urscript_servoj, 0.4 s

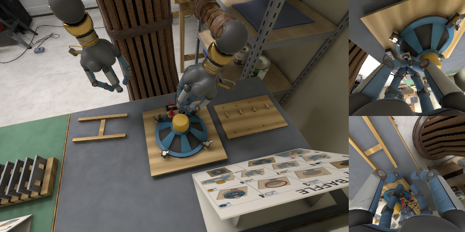R joints -16 -32 11 134 13 -95 -85, 328 -214 147, 11 13 -98, -7 99 13, 36, tips 0 -28 179, 28 0 179, 0 28 179, -27 0 179. L joints -8 1 -7 98 27 -97 -141, 505 -10 111, -9 -45 -89, 93 28 -23, 4, tips 0 11 179, 11 0 179, 1 -12 179, -13 1 179. Torso joints 622. Base. Camera 860 -173 621, -53 18 -83, 39 92 -4
servoj([-0.2709, -0.5581, 0.1856, 2.3358, 0.2186, -1.6558, -1.4849]) # right
rq_move(208) # right
set_thumb([0.000, -0.028, 0.179]) # right
set_index([0.028, 0.000, 0.179]) # right
set_middle([0.000, 0.028, 0.179]) # right
set_ring([-0.027, 0.000, 0.179]) # right
servoj([-0.1473, 0.0239, -0.1262, 1.7182, 0.4771, -1.6890, -2.4613]) # left
rq_move(250) # left
set_thumb([0.000, 0.011, 0.179]) # left
set_index([0.011, 0.000, 0.179]) # left
set_middle([0.001, -0.012, 0.179]) # left
set_ring([-0.013, 0.001, 0.179]) # left
set_torso([0.622])
set_base([0.000, 0.000, 0.0000])

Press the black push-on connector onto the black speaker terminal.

servoj([-0.2710, -0.5574, 0.1859, 2.3359, 0.2188, -1.6570, -1.4849]) # right
set_ring([-0.028, 0.000, 0.179]) # right
servoj([-0.1481, 0.0246, -0.1270, 1.7094, 0.4758, -1.6823, -2.4633]) # left
rq_move(255) # left
set_thumb([0.000, -0.003, 0.171]) # left
set_index([-0.009, 0.000, 0.167]) # left
set_middle([0.000, 0.010, 0.166]) # left
set_ring([0.006, 0.000, 0.168]) # left
set_base([0.000, 0.000, 0.0003])
